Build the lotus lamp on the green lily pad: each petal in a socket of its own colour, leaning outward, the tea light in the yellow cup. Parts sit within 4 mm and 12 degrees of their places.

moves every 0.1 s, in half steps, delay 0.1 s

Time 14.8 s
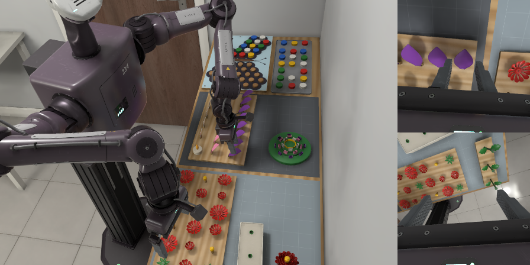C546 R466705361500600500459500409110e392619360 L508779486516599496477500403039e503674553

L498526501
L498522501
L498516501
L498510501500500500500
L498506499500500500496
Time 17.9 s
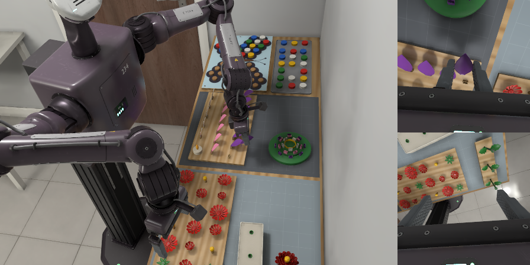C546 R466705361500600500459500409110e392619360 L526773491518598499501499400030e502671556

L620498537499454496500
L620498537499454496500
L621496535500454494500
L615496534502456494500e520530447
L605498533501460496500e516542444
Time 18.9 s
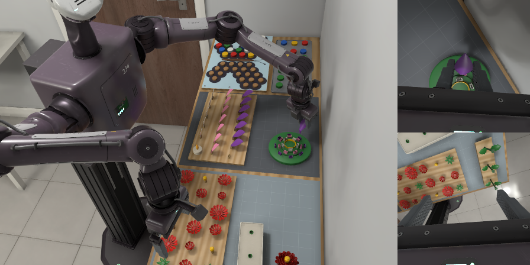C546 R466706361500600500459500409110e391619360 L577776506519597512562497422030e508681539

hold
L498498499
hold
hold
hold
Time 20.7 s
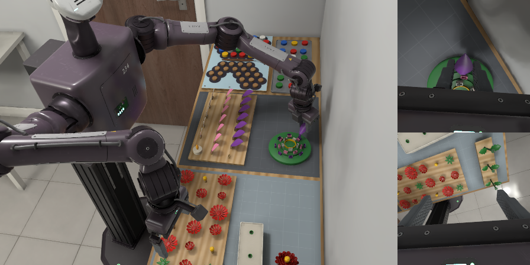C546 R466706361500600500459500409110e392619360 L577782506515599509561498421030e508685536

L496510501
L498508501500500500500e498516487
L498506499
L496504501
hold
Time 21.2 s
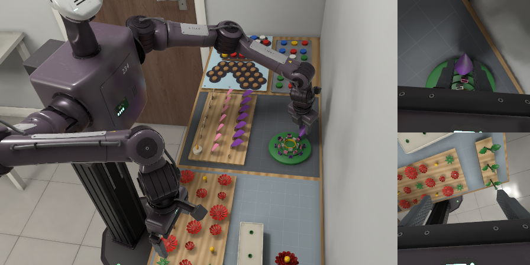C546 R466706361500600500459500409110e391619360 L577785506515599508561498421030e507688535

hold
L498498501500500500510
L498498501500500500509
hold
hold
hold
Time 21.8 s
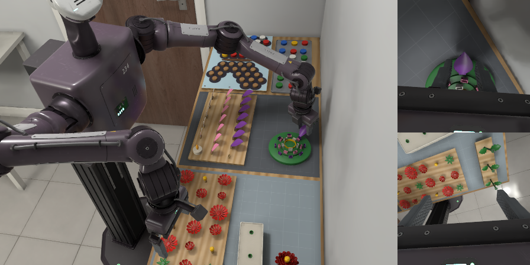C546 R466706361500600500459500409110e391619360 L577785506515599508561498421039e507688534

hold
L496496501
L496486501
L494472500500502500500
L480460498500508500500
L459454496500514500500
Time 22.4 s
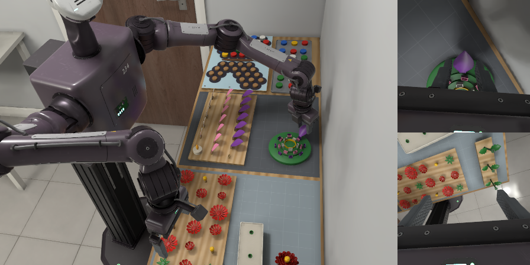C546 R466706361500600500459500409110e391619360 L577782506515599508560498420039e507686536

L433468493500524500500
L411486491500532500500
L397496489502538501500
L392500485502540501500
L390502485502542501500e476490547
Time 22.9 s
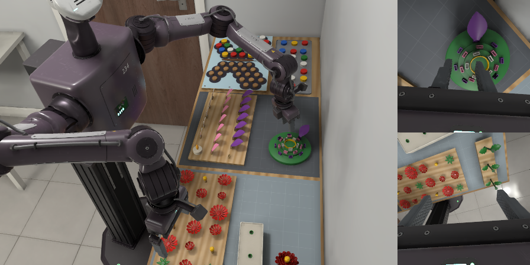C546 R466705361500600500459500409110e391619360 L558775504517598505538498408039e501683554

L390500485499542502500e478486539
L387498486499540502500
L389500486502540501500
L393500488502540501500
L403500488500536500500
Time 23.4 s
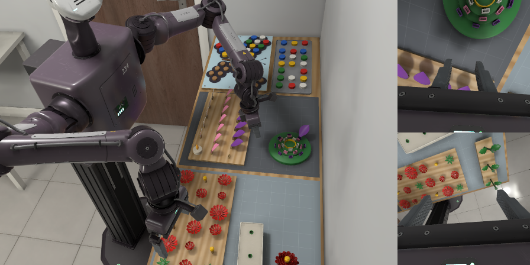C546 R466705361500600500459500409110e392619360 L527775500518598499500499400039e494680566

L428506491500526500500
L452514494499518502500
L476514497
L492510500500502500500
hold
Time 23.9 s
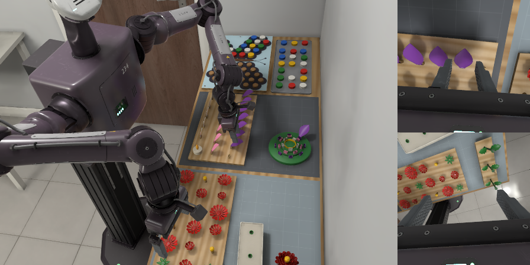C546 R466706361500600500459500409110e392619360 L510778497517598495477499403039e491682570

hold
hold
L500508500
L500516500
L500524500
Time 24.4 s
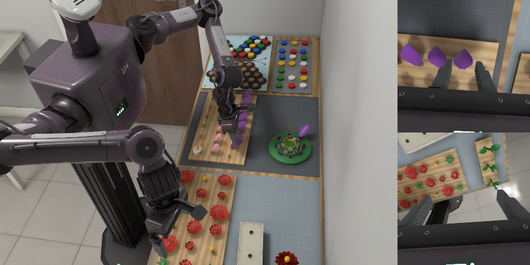C546 R466706361500600500459500409110e392619360 L510780497517598496477500403039e491682569

L500526500
L500522500
L498516501
L498512501
L498506501500500500496
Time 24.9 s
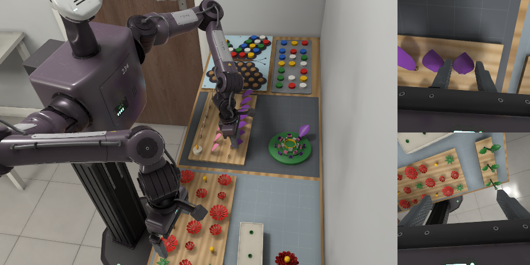C546 R466706361500600500459500409110e392619360 L510786497517598496477500403039e492685568

L498504501
hold
L500500500
L500498500500500500496
hold
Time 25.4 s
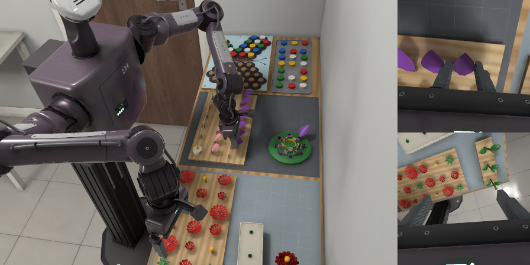C546 R466706361500600500459500409110e392619360 L510787498517599496477500403036e492685568

L498498499500500500496
L498498499500500500506
hold
L499496502501500498506
hold
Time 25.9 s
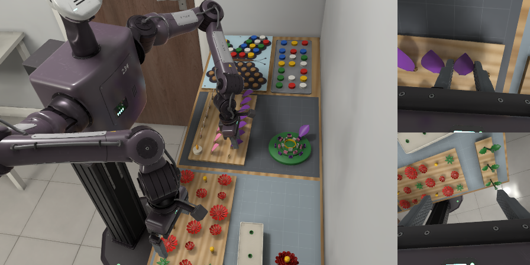C546 R466706361500600500459500409110e392619360 L510787497517599496477500403033e492685568

L498498499500500500506
L498498499
L498498501500500500506
hold
L498500501500500500506
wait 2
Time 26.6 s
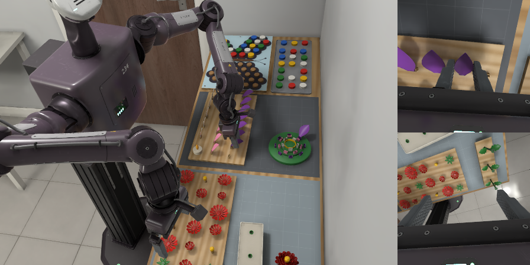C546 R466706361500600500459500409110e392619360 L510787497517598496477500403030e492685568

L498498499500500500506
L498492499
L498480501
L501462502
L510442501e503476505
L528442498500498500500e509474498
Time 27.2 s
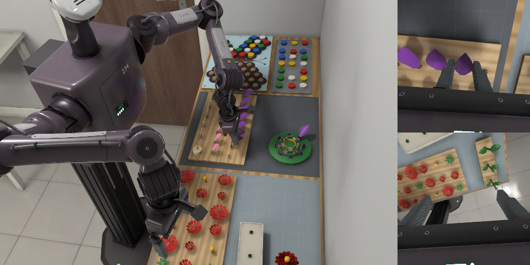C546 R466705361500600500459500409110e392619360 L511778497517598496477500403030e491682569

L556462495501496498500
L586484492499496498500
L609494490497496497500
L622498490497494497500
L624498488497494495500
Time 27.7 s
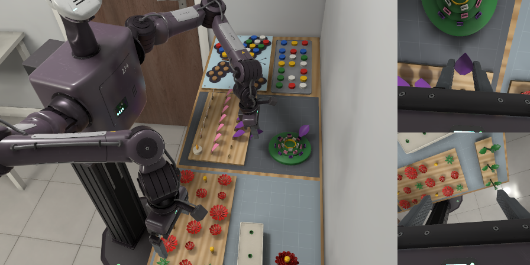C546 R466706361500600500459500409110e392619360 L533773496518598495481499402030e495680565

L622498490499494496500e535502444
L624496490499494496500e535500437
L619496491497494495500e536504427
L613498491499494496500
L593502494499496496500
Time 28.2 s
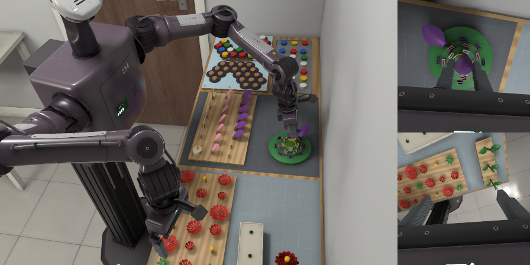C546 R466706361500600500459500409110e392619360 L568773493521598495487497401030e504681550

L566508494499496496500
L536512498
L512510501
L501506502
hold
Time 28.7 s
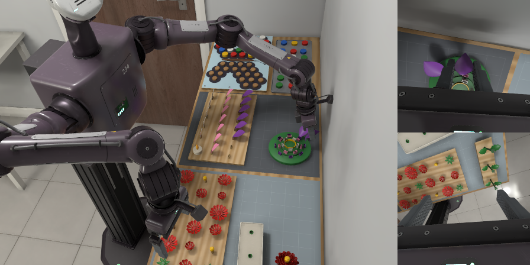C546 R466706361500600500459500409110e391619360 L581776492523597495489498401030e508683537

hold
hold
L498508499501500502500
L498516501503500505500
L496520501503500505500
L498522499501502502500
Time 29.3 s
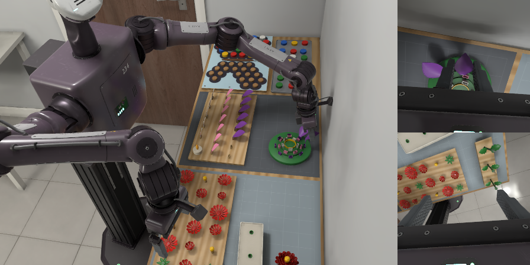C546 R466706361500600500459500409110e391619360 L581778492521598496489498401030e508684534

L498520501
L496516501500500500500
L497512503
L498510501
L496508501
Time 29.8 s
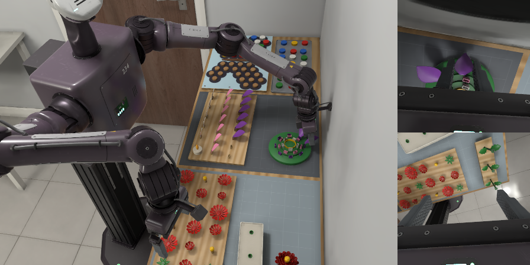C546 R466706361500600500459500409110e391619360 L581784492520598496488499401030e508687530

L496506501
hold
hold
hold
L498498501500500500510
L498498501500500500509
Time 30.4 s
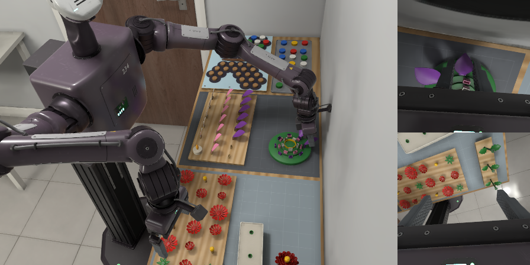C546 R466706361500600500459500409110e391619360 L581785492520598496488499401030e508688529

hold
hold
hold
hold
L496490501
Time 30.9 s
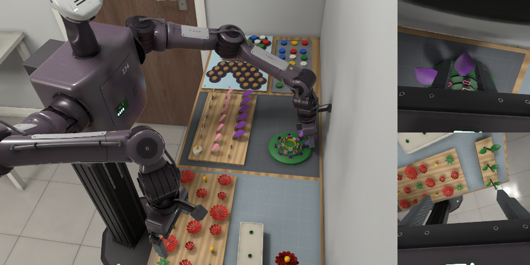C546 R466706361500600500459500409110e391619360 L581785492520598496488499401039e508688529

L496480501
L486466504
L471452508
L447456516500502500500e492474564
L419478522501504498500e481482580
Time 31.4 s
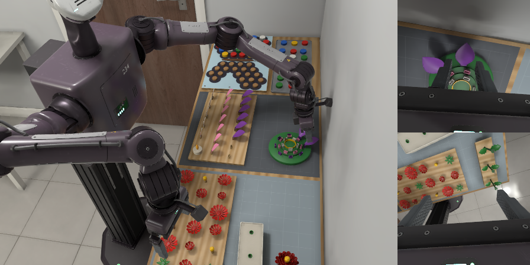C546 R466706360500600500459500409110e391619360 L577777493520598496488499401039e508685536

L401494525501506498500e472490583
L392498527499506498500
L388500528499506498500
L388500528500506500500
L388500528500506500500
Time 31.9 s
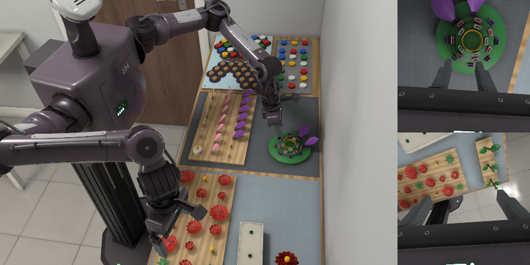C546 R466705361500600500459500409110e392619360 L549776500523597495483499401039e498681561

L388500528501506498500
L390500526501504498500
L397500526500504500500
L415502521498504499500
L439510516498504499500
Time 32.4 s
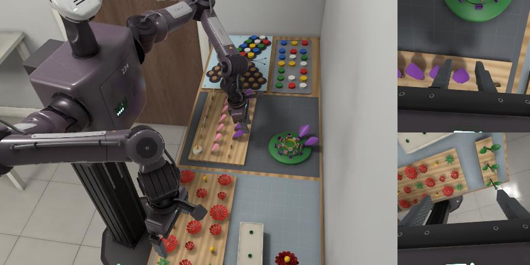C546 R466705361500600500459500409110e392619360 L520776508524597495479500402039e485678576

L464514510
L484512504
L496508499
hold
hold
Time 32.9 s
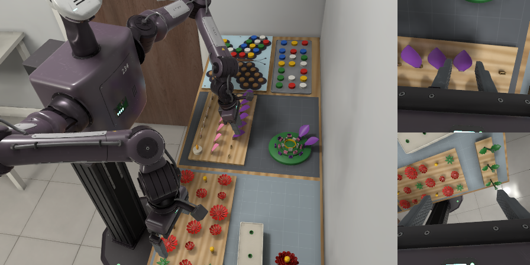C546 R466706361500600500459500409110e392619360 L513779509524597494477499403039e481677580

L498498501
L498498501501500498500
hold
hold
L500506500
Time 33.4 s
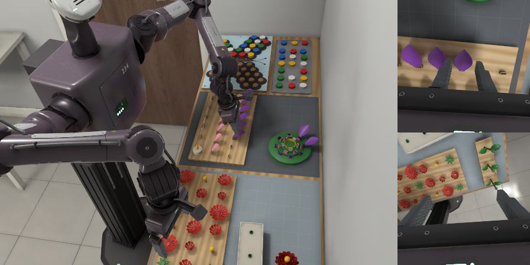C546 R466705361500600500459500409110e392619360 L513779509525597494477500403039e481677580

L499516502
L499522502500502500500
L499524502e512504489
L498522499
L501516498500500500500
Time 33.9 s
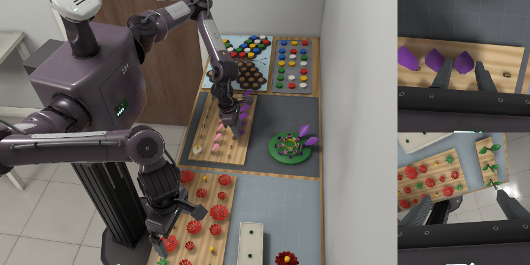C546 R466706361500600500459500409110e392619360 L514785509525597494476500403039e483679578

L498510501
L498504501500500500496
L498502501
L498502499
L498500499500500500496
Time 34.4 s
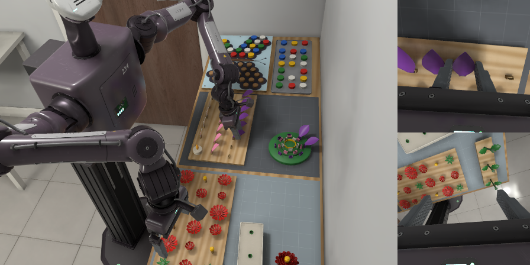C546 R466705361500600500459500409110e392619360 L513787509524597494476500403037e483679578

hold
L498500499500500500496
L498500499500500500506
hold
L498498499500500500506
hold
L500498500500500500506
L499498502500500500506
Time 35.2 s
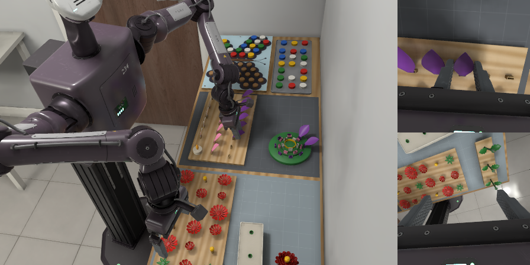C546 R466706361500600500459500409110e392619360 L513787509524597494476500403033e484680577

L499496502500498500506
L500496500500498500506
L498498499
L498498499499500498506
hold
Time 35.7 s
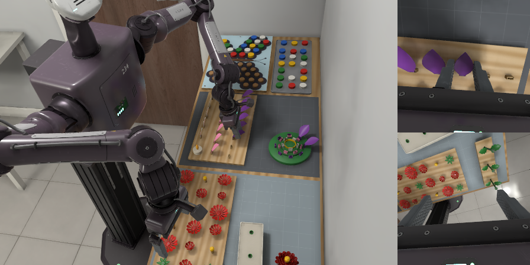C546 R466705361500600500459500409110e392619360 L513786509524597495477500403031e484679577

L498500499500500500500
L498500501500500500506
L498498501500500500500
L498488501
L500472500
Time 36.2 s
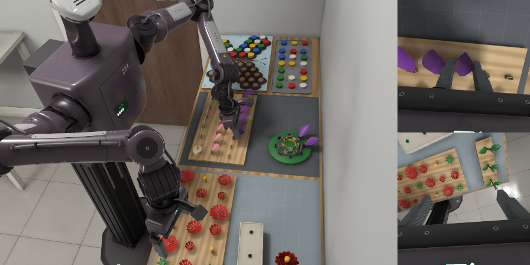C546 R466706361500600500459500409110e392619360 L513786509524597494477500403030e483679578

L505452497500502500500
L512440493500506500500
L535452481500512500500
L560476467499518498506
L584492456499526498500
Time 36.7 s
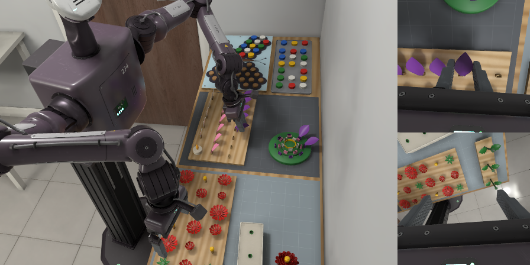C546 R466705361500600500459500409110e392619360 L520774506524597492470499405030e483676579

L601498448499532498500
L606498445497534497500e549510446
L606496445495534496500e549506439
L606496445497534497500
L603498447497534497500
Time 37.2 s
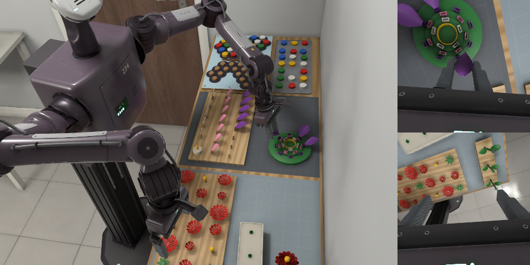C546 R466706361500600500459500409110e392619360 L548774492522596482442498418030e495679565

L599496448497532497500
L591498454497528497500
L568504466497522497500
L544510479499514498500
L519510491501506498500
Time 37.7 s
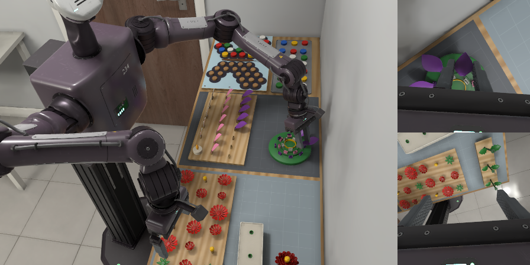C546 R466706360500600500459500409110e392619360 L572775479517595474423497437030e506682544

L504508499501502498500
hold
hold
L498500501
L498500501
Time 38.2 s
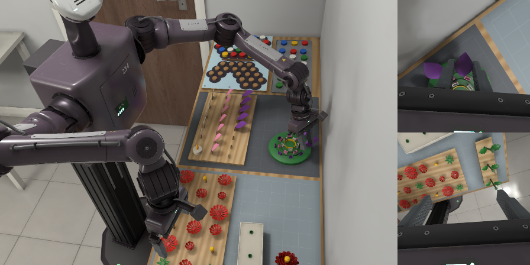C546 R466705361500600500459500409110e391619360 L574776478517595474421497438030e507683540

hold
hold
L498506501504500501500
L498514499506500502500
L499518498505500504500
L498520499505500504500e506504464
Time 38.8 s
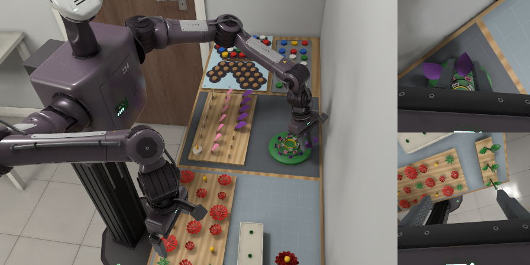C546 R466705361500600500459500409110e391619360 L574778478517596476421498438030e507684538

L496518501e503506476
L498514501e501506484
L498512501
L498510501
L498508501
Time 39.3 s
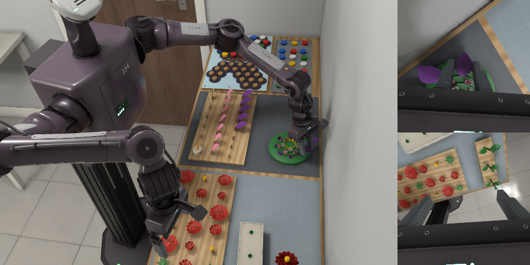C546 R466706361500600500459500409110e391619360 L574783478515596478421498438030e508685533

L498504501
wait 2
L498498501
hold
L496498501500500500510
L496498501500500500509
L498498501
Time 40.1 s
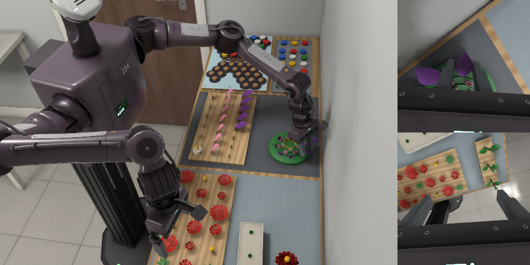C546 R466706361500600500459500409110e391619360 L574785478515596478421498438030e508686533

hold
hold
L498486501
L495472503
L482460513502496501500
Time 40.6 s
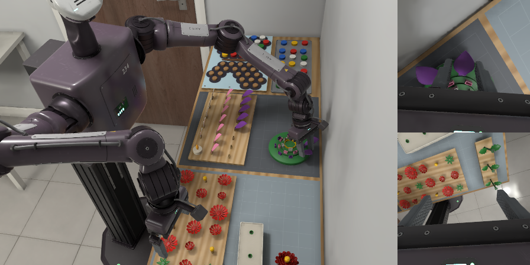C546 R466706361500600500459500409110e391619360 L574784478515596478421498438039e508686533

L466454525504490501500
L443466544505482504500
L422488559506474508500
L411500568508470509500
L407500569510470509500e471490562
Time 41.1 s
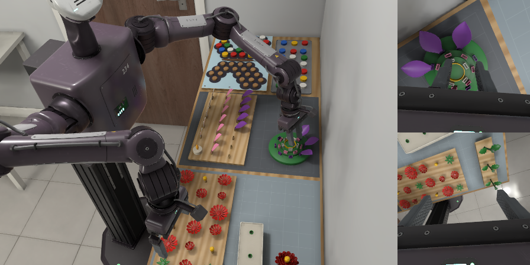C546 R466706361500600500459500409110e391619360 L562776487515598484431499428039e504681549

L405500570509470511500e468488559
L405500570507470512500e464488558
L403500570505468512500
L405500570505470512500
L410500567505472512500
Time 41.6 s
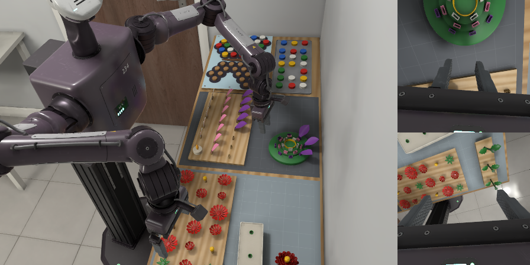C546 R466706361500600500459500409110e392619360 L536776507508600495455499410039e493678568

L416500559505474510500
L435506544504480507500
L458512529502486507500
L479514515
L493510504
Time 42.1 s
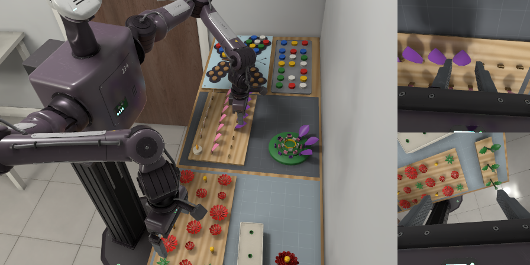C546 R466705361500600500459500409110e392619360 L516777521501600500476500403039e483676579

L498504499500500500500
L498500499
hold
hold
L498506501
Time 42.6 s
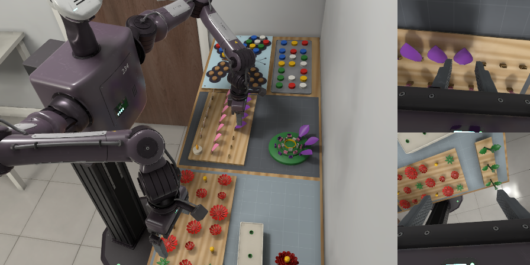C546 R466706361500600500459500409110e392619360 L516779521500600500477500403039e483676579

L498516501
L498522501
L498524499
L498522499
L498518499
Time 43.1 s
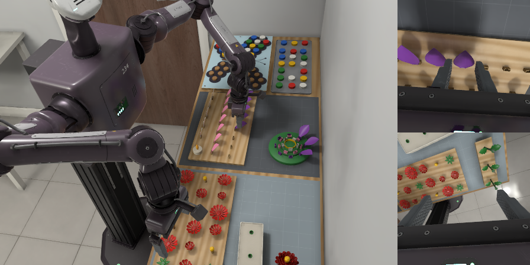C546 R466706361500600500459500409110e392619360 L516783521500600500477500403039e484677578

L498510499
L498506499500498500496
hold
L498502501
hold
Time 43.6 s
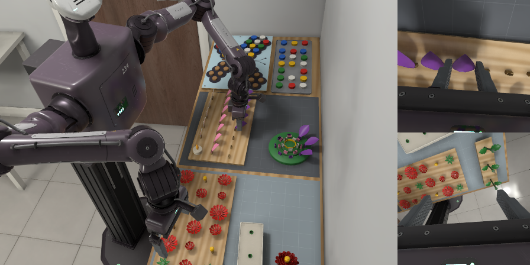C546 R466706361500600500459500409110e392619360 L516787521500600500477500403039e484679577

hold
L498498499501500498496
hold
L498496499500500500496
L498496499500500500506
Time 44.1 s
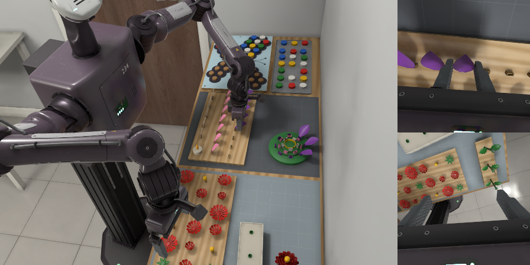C546 R466705361500600500459500409110e392619360 L516787521500600500477500403035e484679577

L500496500500500500506
L500498500500500500506
L498498499500500500506
L498498499500500500506
L498498501
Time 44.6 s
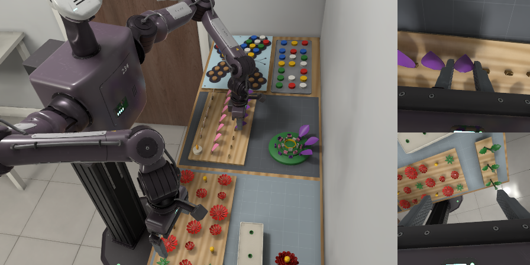C546 R466706361500600500459500409110e392619360 L516787521500600500477500403032e484679577

L498498501500500500506
hold
L498498499500500500506
hold
L498488499
L498472499500502500506
L501452496500504500500
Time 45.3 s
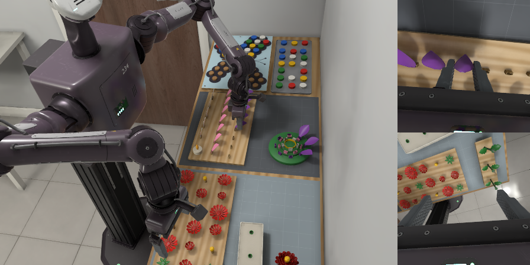C546 R466706361500600500459500409110e392619360 L516786521500600500477500403030e484678577

L509438490501510498500
L525452472501526498500
L543476452498544499500e543504460
L561490432498558499500e559508440
L573496421499568498500e562512429
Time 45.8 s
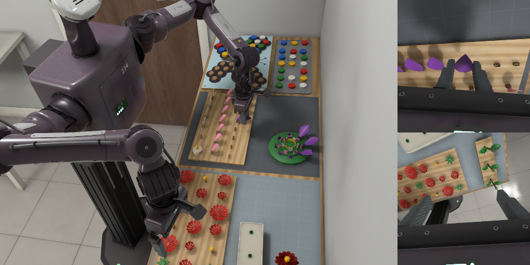C546 R466705361500600500459500409110e392619360 L521774515500600499458499409030e487676575

L574500417497572497500e561510420
L574498417497574497500
L574496417497576497500
L572496417497574497500
L571498421496570499500
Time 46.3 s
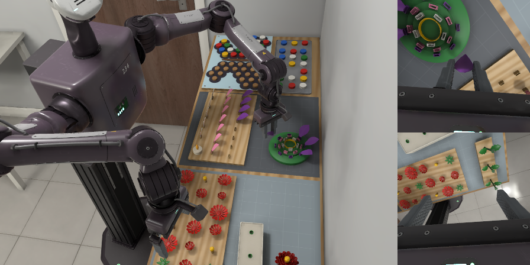C546 R466706361500600500459500409110e392619360 L545774490500600496407498464030e506679547

L564500429496564499500
L549504448496550499500
L530510467498532499500
L515510486499516498500
L502508499
